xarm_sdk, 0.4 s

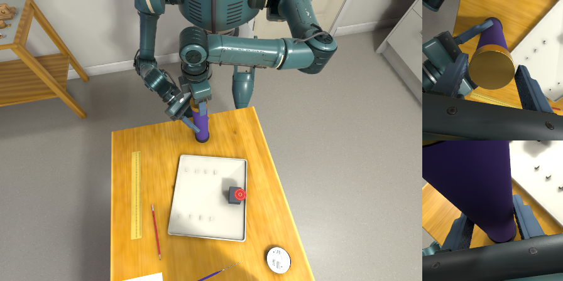R 430 -15 103, 34 73 -60, 90 -43 0, 48. L 433 -13 229, -1 -2 -100, 89 45 -1, 62. Base. Camera 832 91 778, -45 -8 -89, -13 99 -2
right.set_servo_cartesian([429.8, -14.7, 103.3, -179.7, -53.4, 64.4])
right.set_gripper_position(372)
left.set_servo_cartesian([432.7, -12.6, 229.3, -179.2, 0.6, 116.8])
left.set_gripper_position(477)
base.move(0.0, 0.0, 0.0)

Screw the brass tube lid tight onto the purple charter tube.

right.set_servo_cartesian([429.5, -14.7, 103.6, -179.7, -53.5, 64.4])
right.set_gripper_position(300)
left.set_servo_cartesian([432.6, -12.4, 229.3, -179.3, 0.2, 128.5])
left.set_gripper_position(526)
base.move(0.0, -0.1, 0.0)
